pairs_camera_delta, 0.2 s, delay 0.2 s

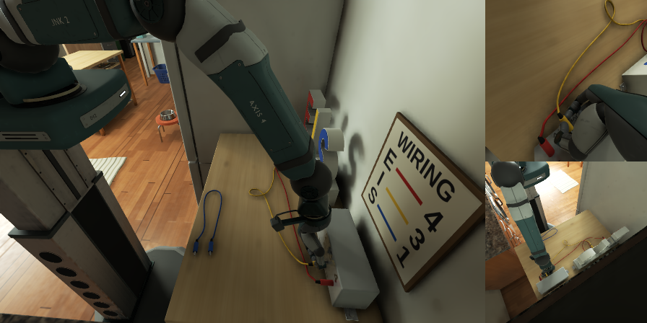R 176 242 514, 29 95 -8, 4 7 100, 0, tips 18 35 106, 19 56 108, 6 45 62. Base. Camera 541, -3 -79 -62

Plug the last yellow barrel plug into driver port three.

position x=+3 y=-5 z=-2 rotation rx=-0.8 ry=+0.1 rz=-1.6 grip=-1 thumb thumb_x=+3 thumb_y=+19 thumb_z=-11 index index_x=+4 index_y=-17 index_z=-12 middle middle_x=+0 middle_y=+0 middle_z=+0 | base forward=+0 left=+0 turn_left=+0.0
